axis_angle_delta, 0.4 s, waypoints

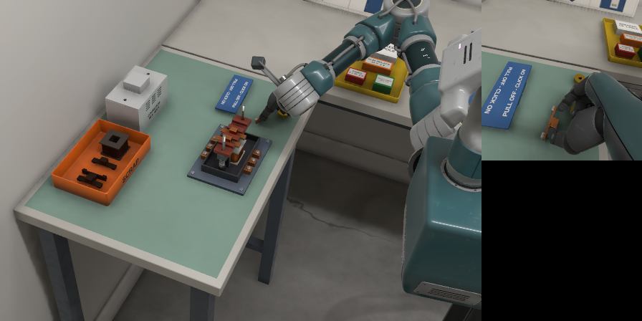R 412 -377 28, 44 -14 -89, -31 -95 0, 16, tips 15 25 124, 15 69 126, 6 44 74, -10 40 66, -22 39 60. Base. Camera 294 740 977, 11 -70 -71, -97 -22 7

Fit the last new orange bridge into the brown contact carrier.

position: 0.0 0.0 -1.4; gripper: 1.7; thumb: 0.0 -0.1 0.1; index: -0.1 0.1 0.0; middle: 0.0 0.0 0.0; ring: 0.0 0.0 0.0; little: 0.0 0.0 0.0
base: 0.0 0.0 0.0
